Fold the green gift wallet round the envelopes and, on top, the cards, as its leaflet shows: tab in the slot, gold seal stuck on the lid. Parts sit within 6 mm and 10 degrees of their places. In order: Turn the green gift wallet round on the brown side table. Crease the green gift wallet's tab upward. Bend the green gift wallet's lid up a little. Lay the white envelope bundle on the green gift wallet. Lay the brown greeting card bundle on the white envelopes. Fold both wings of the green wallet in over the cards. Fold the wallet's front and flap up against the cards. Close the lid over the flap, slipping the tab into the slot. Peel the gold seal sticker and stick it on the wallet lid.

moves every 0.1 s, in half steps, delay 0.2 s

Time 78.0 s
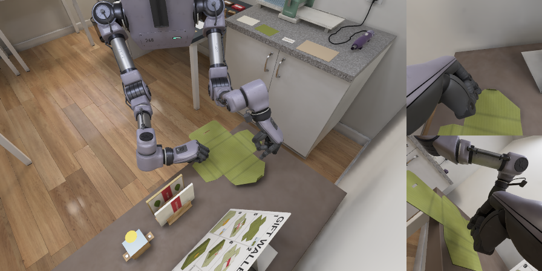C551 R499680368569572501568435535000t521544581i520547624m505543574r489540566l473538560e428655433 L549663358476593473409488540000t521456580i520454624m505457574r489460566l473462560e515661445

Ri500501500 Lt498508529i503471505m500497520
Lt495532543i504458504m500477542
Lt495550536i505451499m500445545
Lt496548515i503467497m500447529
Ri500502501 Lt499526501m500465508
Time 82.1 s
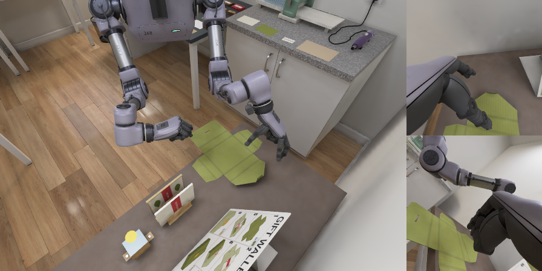C551 R485659378569572501567435535000t521544581i520547625m505543574r489540566l473538560e423659443 L549655358476593473409488540096t515512623i526399626m505394625r489460566l473462560e515653445

B486463529
B482452537
B481447541
B483450539
B485457534
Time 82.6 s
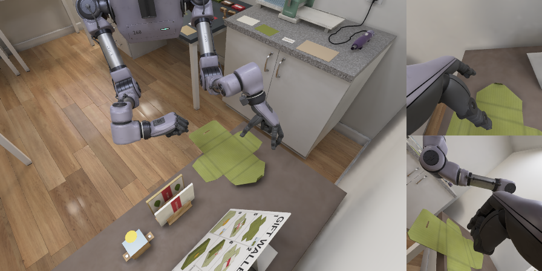C551 R478659387569572508564435542000t521544581i520547625m505543574r489540566l473538560e410659444 L544655374478593471406488531096t515512623i526398626m505394625r489460566l473462560e502653456

B490471523
B496488510
R506498499
hold
hold
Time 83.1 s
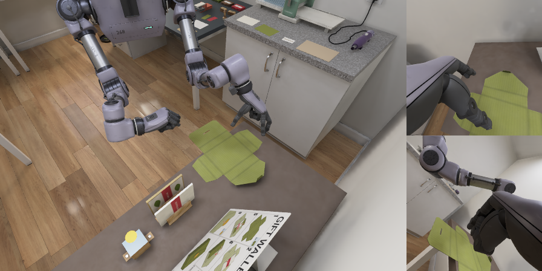C551 R473659392568572513560435546000t521544581i520547625m505543574r489540566l473538560e401659444 L540655383481593469404488524096t515512623i526398626m505394625r489460566l473462560e492653463

hold
hold
hold
hold
hold
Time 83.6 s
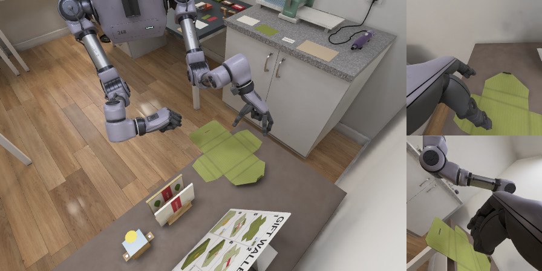C551 R474659391568572513560435546000t521544581i520547625m505543574r489540566l473538560e402659444 L541655383481593469404488524096t515512623i526398626m505394625r489460566l473462560e492653463

hold
hold
R481498482517514518500 L485506476493512505500t500493502i500499500m500502500
R463498463532528533500 L469510454484524507500t500489502i500503500m500506500
R452496455538536541500 L459512444479528510500t500487501i499506500m500509500
R450496455539538539500 L457512444479528510500t500488500i499509499m500510500
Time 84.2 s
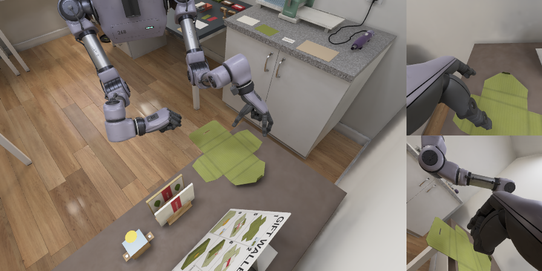C551 R473659390565575514565436541000t521544581i520547625m505543574r489540566l473538560e401659443 L540655381479592468405487527096t515511623i526398626m505394625r489460566l473462560e492653463

R452494455539540537500 L458512446477526511500t500490499i499510499m500511500
R450492455538542535500 L456508448477526511500t500490500i499510500m500511500
R450492455536546532500 L453508451475524513500t500490500i499510500m500511500
R449494454534548530500 L453508453475522513500t500489500i499510500m500511500
R450494456533550526500 L452510457474518515500t500489500i499511500m500511500
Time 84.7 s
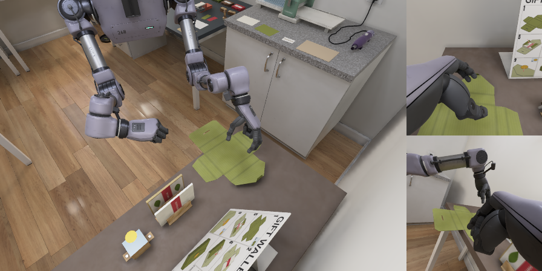C551 R458658377542587526591460488000t521544581i520547625m505543574r489540566l473538560e396657437 L526658365460581458417487554064t515491624i524413625m505412625r489460566l473462560e491654463

R449492454534552524500 L452510457472518516500t500490500i499511500m500511500
R445494451532554521500 L453512461470516518500t500492500i499510500m500511500
R445494451530556521500 L457510464470512518500t500497500i500502500m500502500
R445494453527558516500 L458510466471510518500t501483495i499509498m500508497r500500498l500500498
R445494453526558514500 L462512469471508518500t499500500i500502500m500502500r500500499l500500499
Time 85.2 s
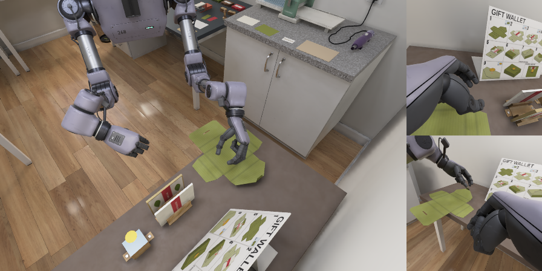C551 R445656367537586534581488443000t521544581i520547625m505543574r489540566l473538560e392655433 L514659354443565449428491569034t515477624i523428625m505427625r489460566l473462560e489656464

R439494452524562511500 L463512472471504520500t500496500i500503500m500503500
R439494452523562509500 L467514472471502520500t501487496i499508498m500508498r500500498l500500499
R439494452519562506500 L473514476473500521500t500503501i500499501m500499501r500500501l500500501
R439494452517564506500 L476514478475498519500t500507502i500497501m500498502
R434494453514566503500 L480514481483496515500t499512503m500496502
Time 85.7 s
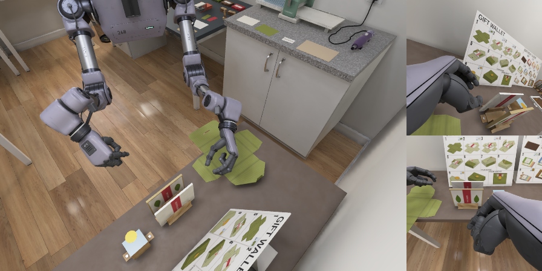C551 R428655353547583531534516407000t521544581i520547625m505543574r489540566l473538560e385653429 L503662345430537439434498575012t516463622i522437624m505436623r489460564l473462558e487658467

R432494455512566501500 L481518484490496510500
R430494456509564498500 L483520486495498505500
R428494456507566495500 L485520486497500503500
R427494460503566495500 L485522484
R426492462499566494500 L485526484
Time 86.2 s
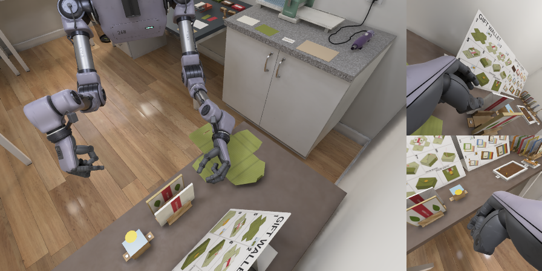C551 R412653341558580512482527405000t521544581i520547625m505543574r489540566l473538560e381653427 L498665341428522434432500574028t515474624i522432626m505432625r489460566l473462559e485658466

R424488463498566491500 L483528486
R425488467496562491500 L485526486
R455492480495538495500 L490516490
R483498492498516498500
hold
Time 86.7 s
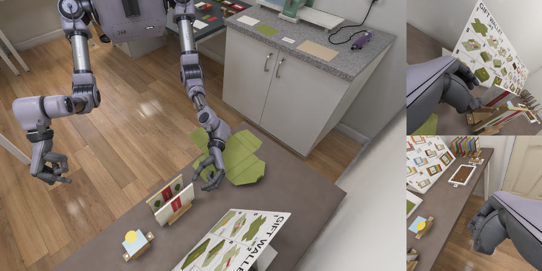C551 R391650329560575473432530433000t521544581i520547625m505543574r489540566l473538560e375653427 L493672336428521434432500574028t515474624i522432626m505432625r489460566l473462559e484655463

R502502500
hold
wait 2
L500498498
hold
hold
